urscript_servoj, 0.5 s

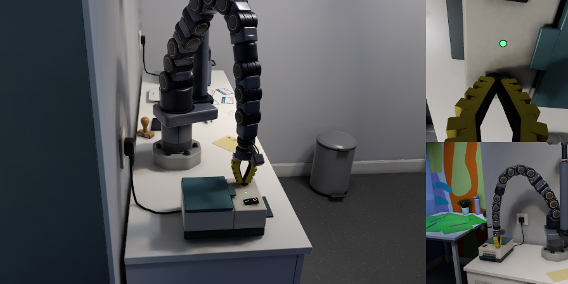R joints -6 12 -2 31 11 6 19, 340 41 103, 0 0 -100, -35 -93 0, 0. Camera 1116 -487 661, -78 44 -44, 47 88 3
servoj([-0.1072, 0.2152, -0.0416, 0.5404, 0.1971, 0.1119, 0.3340])
rq_move(255)

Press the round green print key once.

servoj([-0.0954, 0.1372, -0.0697, 0.5232, 0.2004, 0.2138, 0.3526])
rq_move(134)
